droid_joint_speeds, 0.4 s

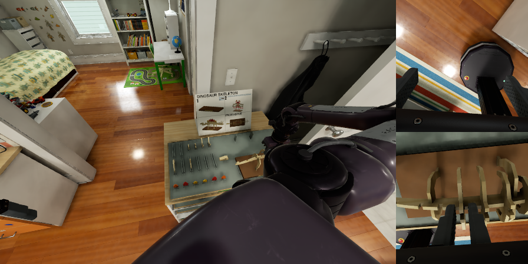R joints 69 117 -105 100 -55 4 103, 174 -606 970, 0 0 -100, -50 -87 0, 15. L joints 146 53 -135 117 -80 29 144, 420 275 1220, 0 0 -100, 0 -100 0, 110. Torso joints 878. Base. Head -40 48. Camera 114 -52 1587, 51 -43 -75, -64 -77 0

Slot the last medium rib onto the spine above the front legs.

[-0.01, 0.11, 0.17, 0.13, -0.14, -0.01, 0.02, 0.82, 0.00, 0.00, 0.00, 0.00, 0.00, 0.00, 0.00, 0.00, 0.000, 0.000, 0.000, 0.000, 0.00, 0.00]
